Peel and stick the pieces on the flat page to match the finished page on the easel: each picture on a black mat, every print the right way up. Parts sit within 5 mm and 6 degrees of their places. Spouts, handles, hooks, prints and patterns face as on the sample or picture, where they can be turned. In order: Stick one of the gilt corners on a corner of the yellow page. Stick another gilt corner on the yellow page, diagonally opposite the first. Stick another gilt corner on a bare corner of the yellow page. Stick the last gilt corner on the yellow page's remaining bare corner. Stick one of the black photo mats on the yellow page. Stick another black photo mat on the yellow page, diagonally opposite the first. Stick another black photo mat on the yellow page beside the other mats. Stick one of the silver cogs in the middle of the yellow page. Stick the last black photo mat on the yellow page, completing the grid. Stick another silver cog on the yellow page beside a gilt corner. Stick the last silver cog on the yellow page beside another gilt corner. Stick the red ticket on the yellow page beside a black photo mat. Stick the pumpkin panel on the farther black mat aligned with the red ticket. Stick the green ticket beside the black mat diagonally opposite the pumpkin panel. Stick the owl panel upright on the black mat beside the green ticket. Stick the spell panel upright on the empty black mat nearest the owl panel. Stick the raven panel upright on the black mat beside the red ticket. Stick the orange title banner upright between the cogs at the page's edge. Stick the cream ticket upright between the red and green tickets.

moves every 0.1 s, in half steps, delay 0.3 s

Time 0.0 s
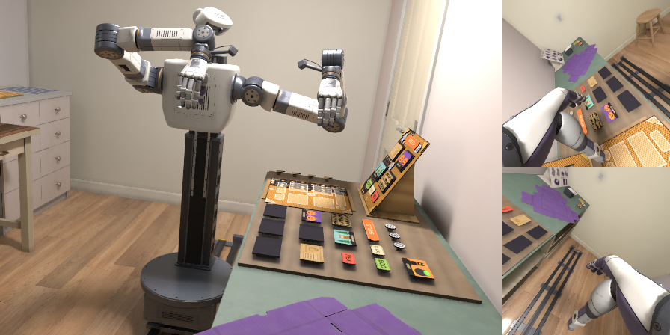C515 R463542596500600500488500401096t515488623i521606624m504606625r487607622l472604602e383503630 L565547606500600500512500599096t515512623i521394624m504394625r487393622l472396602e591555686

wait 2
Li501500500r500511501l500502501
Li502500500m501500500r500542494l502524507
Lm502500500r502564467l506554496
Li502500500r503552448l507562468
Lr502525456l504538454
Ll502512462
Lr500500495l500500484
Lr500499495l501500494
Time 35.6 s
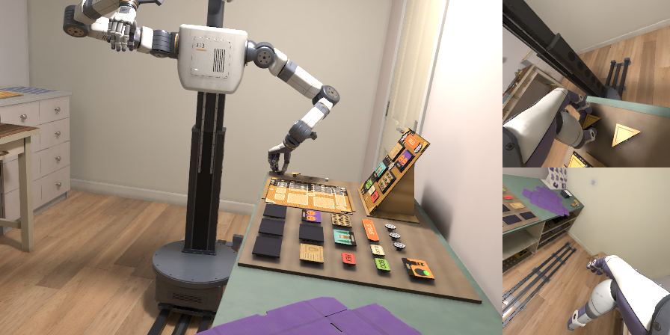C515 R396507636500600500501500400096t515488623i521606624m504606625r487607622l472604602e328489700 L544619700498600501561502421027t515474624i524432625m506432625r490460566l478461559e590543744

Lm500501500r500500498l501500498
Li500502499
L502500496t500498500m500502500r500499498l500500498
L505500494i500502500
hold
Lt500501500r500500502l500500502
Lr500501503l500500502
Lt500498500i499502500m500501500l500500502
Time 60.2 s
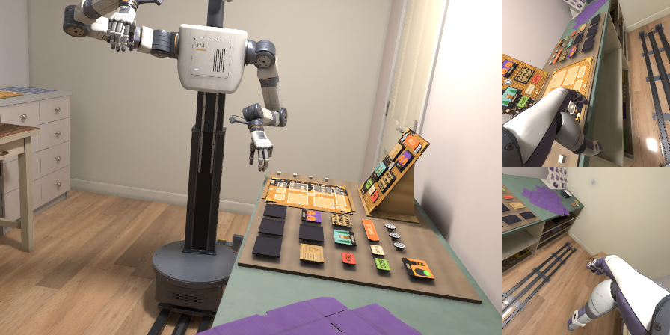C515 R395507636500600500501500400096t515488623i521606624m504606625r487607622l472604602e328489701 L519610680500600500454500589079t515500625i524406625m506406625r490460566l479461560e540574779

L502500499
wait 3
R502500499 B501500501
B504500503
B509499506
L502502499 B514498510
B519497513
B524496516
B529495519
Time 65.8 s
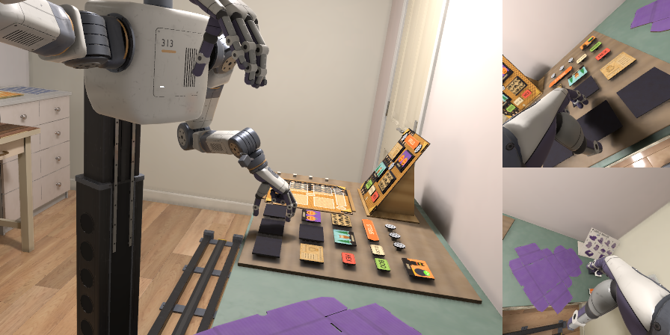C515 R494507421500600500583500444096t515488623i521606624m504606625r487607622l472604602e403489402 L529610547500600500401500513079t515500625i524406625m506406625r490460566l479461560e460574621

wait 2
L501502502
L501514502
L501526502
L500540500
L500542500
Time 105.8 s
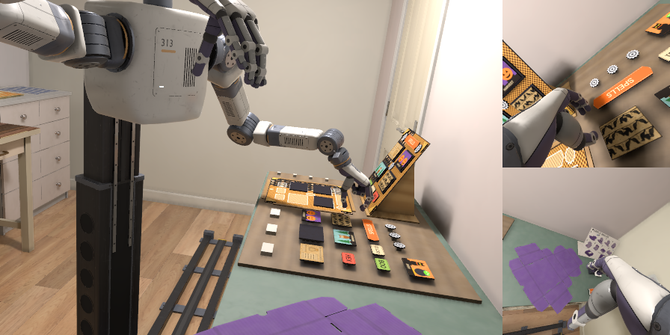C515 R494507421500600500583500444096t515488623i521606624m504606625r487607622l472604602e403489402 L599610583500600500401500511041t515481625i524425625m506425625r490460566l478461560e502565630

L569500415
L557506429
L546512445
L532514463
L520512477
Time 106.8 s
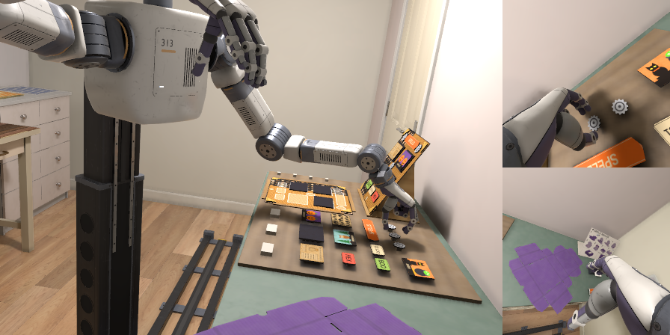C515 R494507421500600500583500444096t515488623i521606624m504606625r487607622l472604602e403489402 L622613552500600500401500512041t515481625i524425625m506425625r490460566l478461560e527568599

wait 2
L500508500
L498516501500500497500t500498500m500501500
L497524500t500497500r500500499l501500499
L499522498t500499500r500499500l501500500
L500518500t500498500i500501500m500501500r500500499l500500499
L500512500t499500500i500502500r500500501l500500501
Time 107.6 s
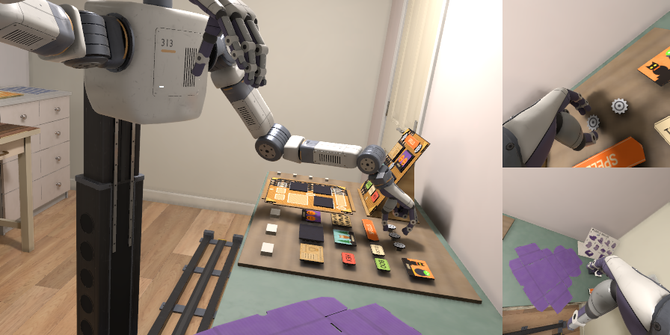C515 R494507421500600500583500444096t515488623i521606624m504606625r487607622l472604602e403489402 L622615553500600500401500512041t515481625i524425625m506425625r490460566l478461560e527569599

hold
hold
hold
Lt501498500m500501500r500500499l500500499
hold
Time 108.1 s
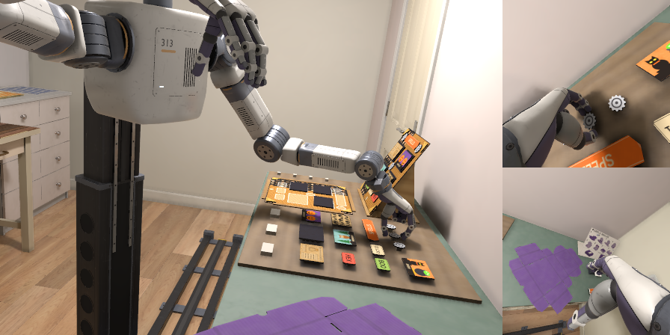C515 R494507421500600500583500444096t515488623i521606624m504606625r487607622l472604602e403489402 L622618553501600500401501512037t515479625i524427625m506427625r490460566l479461560e526569598

hold
Li500501500m500501500
L498500501t500498500
L496500501
L493500500t500499500i500502500m500502500
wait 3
Lt500498500m500501500
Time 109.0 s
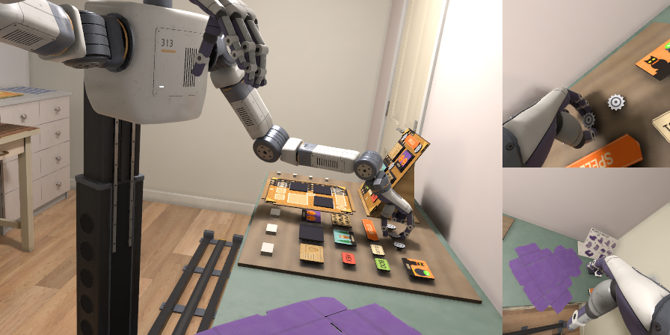C515 R494507421500600500583500444096t515488623i521606624m504606625r487607622l472604602e403489402 L622618553501600500401501512033t515476625i524428625m506428626r490460566l479461559e525570599

hold
L500502500r500500499l500500499
Li500501500
L500502500t500498499m500502499
hold
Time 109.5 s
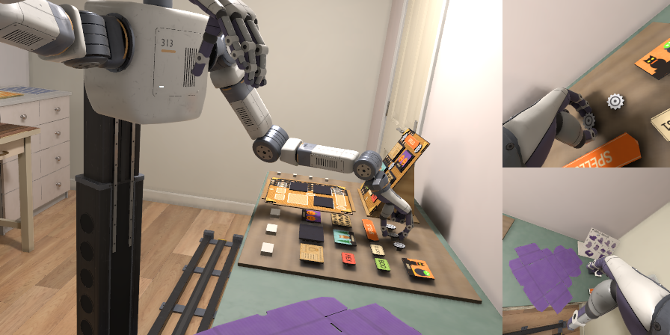C515 R494507421500600500583500444096t515488623i521606624m504606625r487607622l472604602e403489402 L621618553501600500401501512031t515476625i524430625m506430625r490460566l479461559e525570599

hold
Lm500501500
hold
hold
L498494501
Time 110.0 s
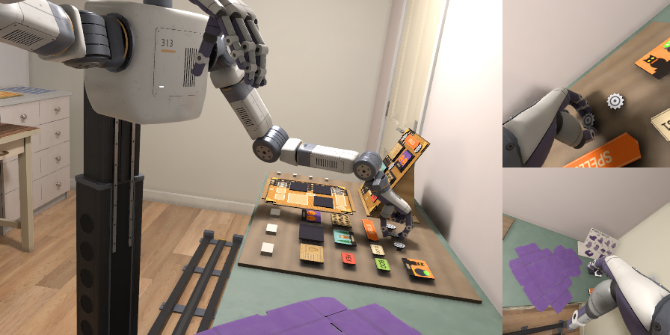C515 R494507421500600500583500444096t515488623i521606624m504606625r487607622l472604602e403489402 L621619553501600500401501512029t516475624i524430625m506431625r490460565l478461558e525570599

L496486505t499499500
L488474517
L478466527
L465466544t500499500
L454470558500500503500
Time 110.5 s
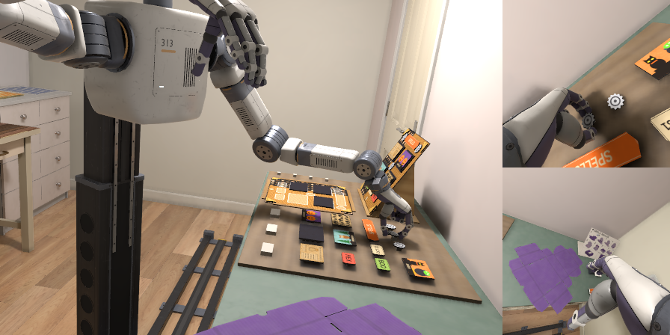C515 R494507421500600500583500444096t515488623i521606624m504606625r487607622l472604602e403489402 L621618553501600500401501512029t515475624i524430625m506431625r490460565l478461558e525570599

L442480576e452488586
L432490586
L427498596
L427500598
L427500603
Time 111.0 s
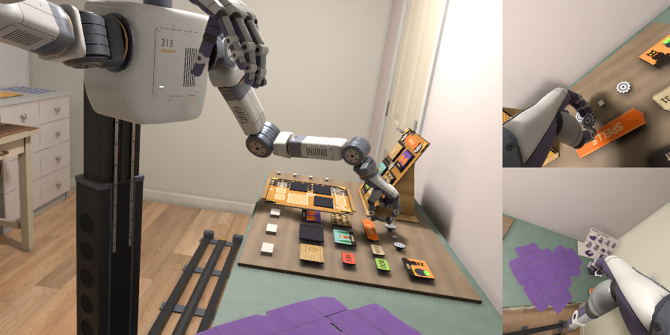C515 R494507421500600500583500444096t515488623i521606624m504606625r487607622l472604602e403489402 L612610564501600500401501512030t515475624i524430625m506431625r490460565l478461558e518569613

L430500603
L433500604
L435500607
L439500609t501498500
L445502612
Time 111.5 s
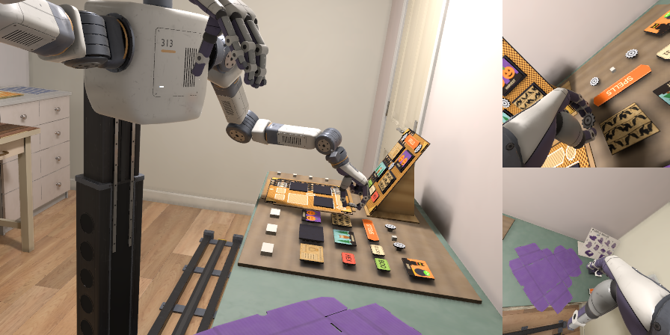C515 R494507421500600500583500444096t515488623i521606624m504606625r487607622l472604602e403489402 L594610588500600500401500512030t515475624i524430625m506431625r490460565l478461558e499562635

L449502614
L453502613t500499500
L458502610
L465504599e455468517
L472514582e463492501
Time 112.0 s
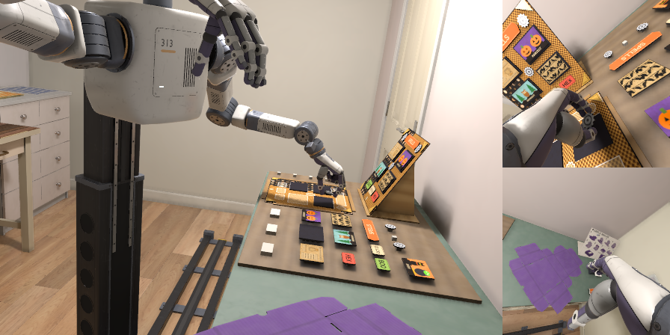C515 R494507421500600500583500444096t515488623i521606624m504606625r487607622l472604602e403489402 L580610615500600500401500512029t516474624i524430625m506431625r490460565l478461558e479552647

L478524564e474504495
L485532544
L492534529
L497530512
L500522503
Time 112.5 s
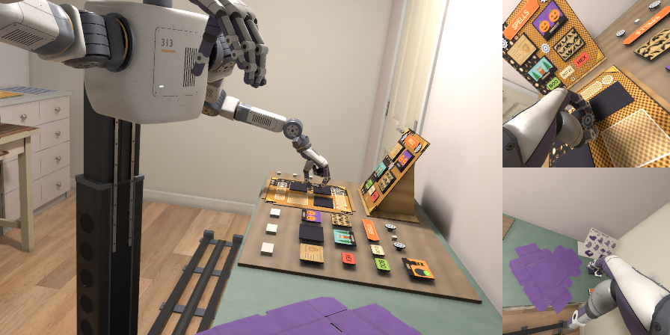C515 R494507421500600500583500444096t515488623i521606624m504606625r487607622l472604602e403489402 L572612637500600500401500512029t516475625i524430625m506431625r490460565l478461558e469546651

L500512500
hold
hold
hold
hold
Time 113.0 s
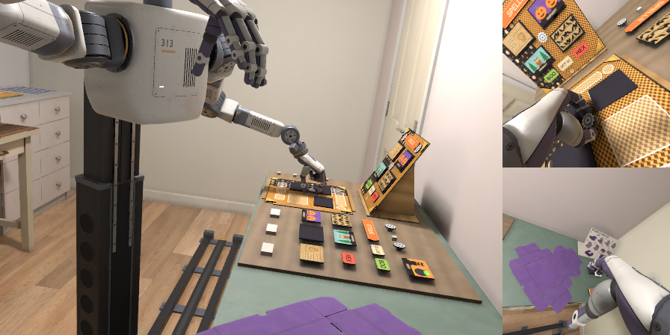C515 R494507421500600500583500444096t515488623i521606624m504606625r487607622l472604602e403489402 L571619641500600500401500512029t516475625i524430625m506431625r490460565l478461558e469547650

L500504500500502500500
L500506500500504500500
L498506501t500499500
Lt500501500i500499500m500499500
Lt500503500i500497500m500497500
L500500500t500503500i500497500m500497500
hold
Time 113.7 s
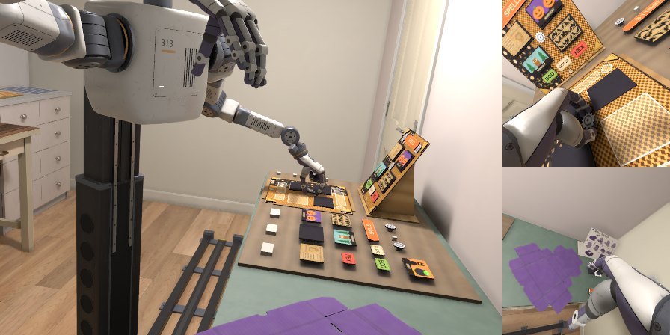C515 R494507421500600500583500444096t515488623i521606624m504606625r487607622l472604602e403489402 L571620641500600500401500514029t516475625i524430625m506431625r490460565l478461558e469547650

Lt500502500i500500501r500500501l500500501
Li500501500
Li500501500
L500494500
L503488500
L513486500501500494500
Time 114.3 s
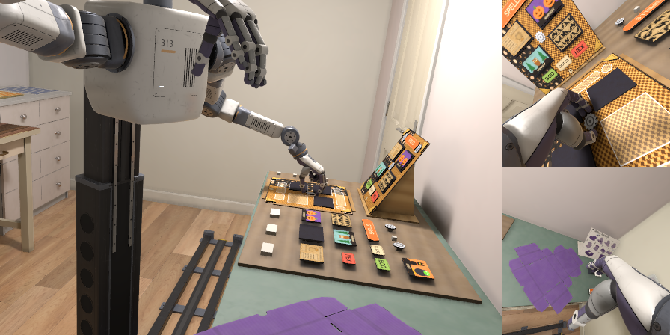C515 R494507421500600500583500444096t515488623i521606624m504606625r487607622l472604602e403489402 L571620641500600500401500514036t515479625i524428626m506428625r491460566l478461559e469547650

L524488499499500488500
L533496497498500484500
L533502497496500485500
L524510499499500488500
L513514500
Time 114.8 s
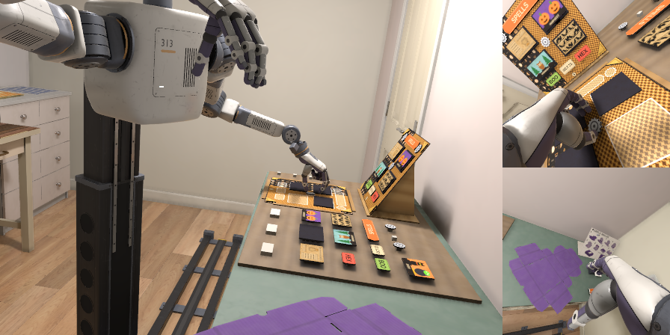C515 R494507421500600500583500444096t515488623i521606624m504606625r487607622l472604602e403489402 L574617641505600500401505514036t515479625i524428626m506428625r490460566l478461559e469547650

hold
L500512500t499498500
hold
hold
Lt499497500
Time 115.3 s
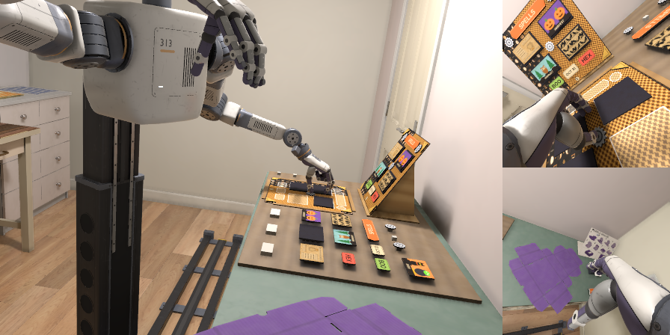C515 R494507420500600500583500444096t515488623i521606624m504606625r487607622l472604602e403489402 L578618641511599499402511514037t515480624i524428626m506428625r490460566l478461559e471549649

L500508500
L498502497500500500500
L496490485500500503500t499510500i500487500m500488500
L495476466499500506500t500523499i500478500m500478500
L490466440500500507500
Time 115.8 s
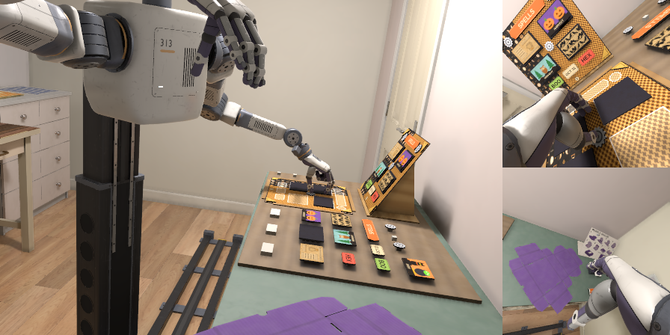C515 R494507420500600500583500444096t515488623i521606624m504606625r487607622l472604602e403489402 L578618641511599499402511514037t515480625i524428626m506428625r490460566l478461559e471549649

L483464415502500509500t501513499
L480472395502500509500t501503500
L477484384502500509500
L478494379502500509500
L475498378500500507500
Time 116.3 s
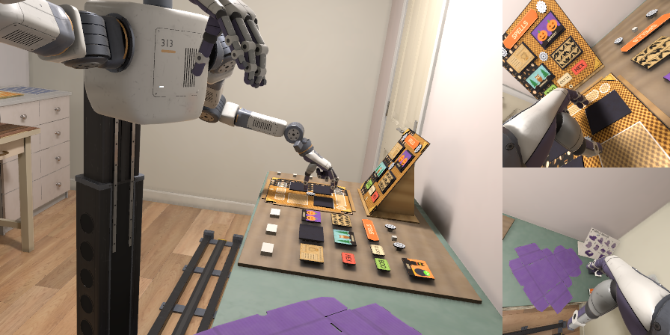C515 R494507421500600500583500444096t515488623i521606624m504606625r487607622l472604602e403489402 L575612628505600499401505514080t515501624i524407626m506406625r490460566l478461559e470551648

L476500375
L474500377
L474500377
L475500378
L475502378
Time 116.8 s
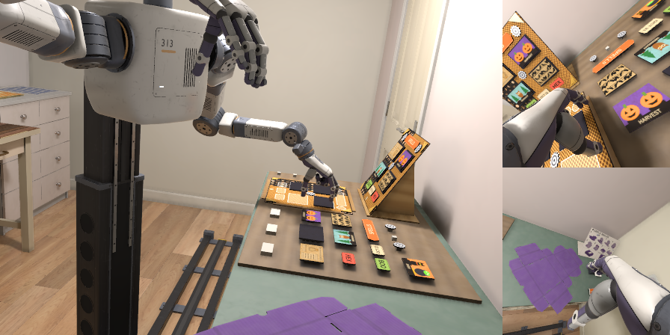C515 R494507421500600500583500444096t515488623i521606624m504606625r487607622l472604602e403489402 L569610598500600500401500514080t515500624i524407626m506406625r490460566l478461559e470561639

L475502378
L475502378
L475500378500498500500
L477504387
L480510405
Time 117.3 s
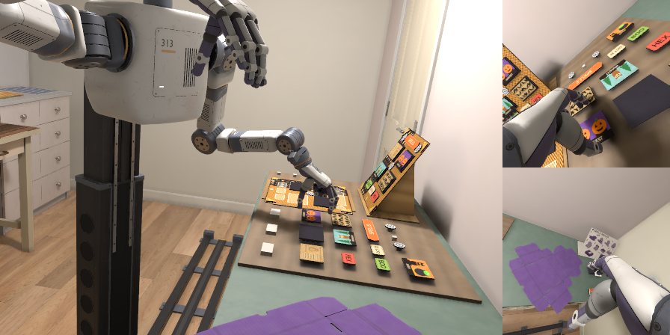C515 R494507421500600500583500444096t515488623i521606624m504606625r487607622l472604602e403489402 L563610569500600500401500514080t515500624i524407626m506406625r490460566l478461559e473574623

L486514428
L489516453
L493512475
L497506490
hold
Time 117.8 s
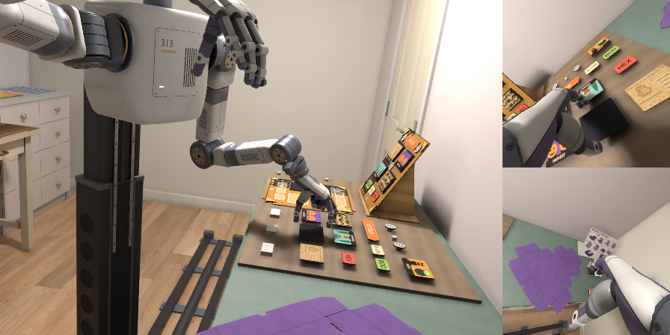C515 R494507420500600500583500444096t515488623i521606624m504606625r487607622l472604602e403489402 L559612545500600500401500513080t515500624i524407626m506406625r490460566l478461559e475583605

L500500500
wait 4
L500508500
L501516502t500499500m500501500
L501524502t500498500
L501524502t500499500
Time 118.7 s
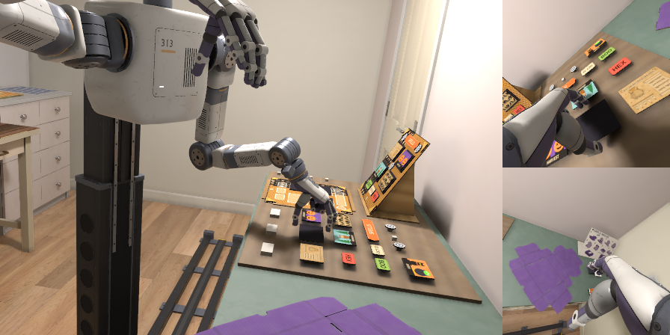C515 R494507421500600500583500444096t515488623i521606624m504606625r487607622l472604602e403489402 L558613543500600500401500513080t515500624i524407626m506406625r490460566l478461559e474584602

L500518500t500498500m500501500
L500510500t500499500
L500506500t500498500
Lt499500500i500502500m500501500
hold
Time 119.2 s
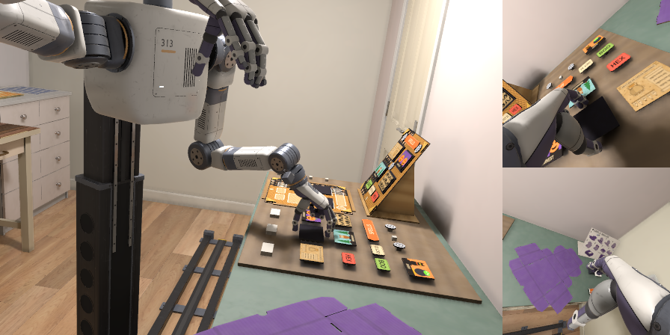C515 R494507421500600500583500444096t515488623i521606624m504606625r487607622l472604602e403489402 L558618543500600500401500513078t515499624i524407626m506407625r490460566l478461559e473583602

Lt500498500i500504500m500503500
Li500499500m500501500
Lt500497500i500502500m500502500
Li500501500
Li500502500
L494500499i500501500m500501500
L490500500
hold
L496500501
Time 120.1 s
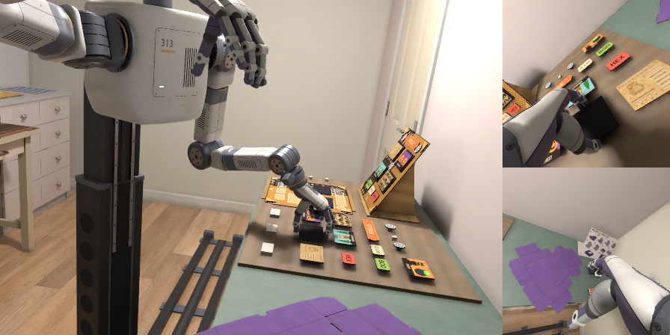C515 R494507421500600500583500444096t515488623i521606624m504606625r487607622l472604602e403489402 L558619543500600500401500513071t515496624i524410626m506410625r490460566l478461559e473583602

hold
Lt500498500m500501500
hold
L500502500
L500504500
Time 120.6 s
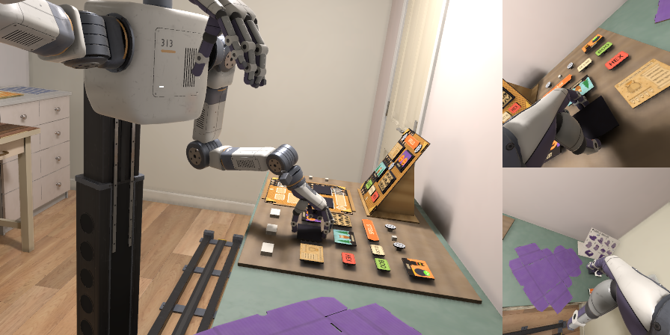C515 R494507421500600500583500444096t515488623i521606624m504606625r487607622l472604602e403489402 L557618543500600500401500513070t515495624i524411626m506411625r490460566l478461559e472583603

Lr500499499l501500499
L500504500i500501500m500501500
L500502500
hold
Lt500498500m500501500
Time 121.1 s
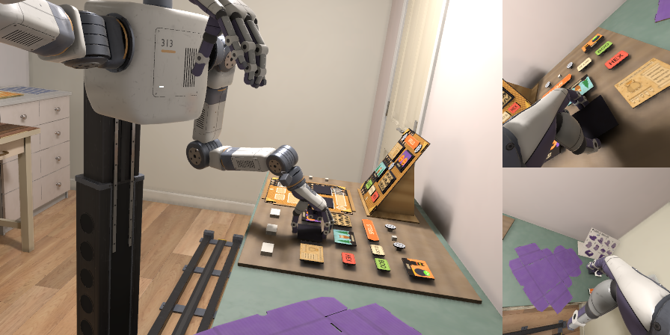C515 R494507421500600500583500444096t515488623i521606624m504606625r487607622l472604602e403489402 L557619543500600500401500513069t515494624i524411626m506411625r491460565l479461559e472583603

L500498500
L500492503
L500484507e507496512
L500476520i500501500m500502500
L501468537
